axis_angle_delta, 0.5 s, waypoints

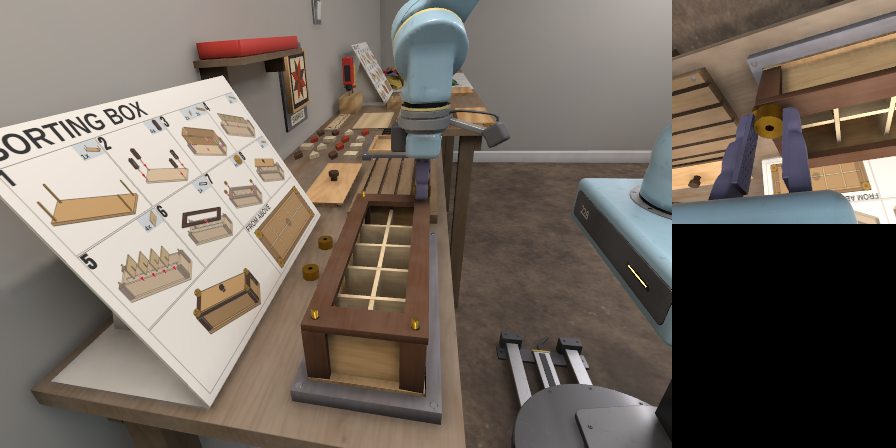R 446 61 88, 0 0 -100, 6 100 0, 22. Base. Camera 443 574 297, 23 -86 -46, -97 -22 -7

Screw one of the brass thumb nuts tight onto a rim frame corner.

position: 0.9 -0.5 -0.2; rotation: 0.01 0.01 -1.00 67.5; gripper: 0.0
base: 0.0 0.0 0.0
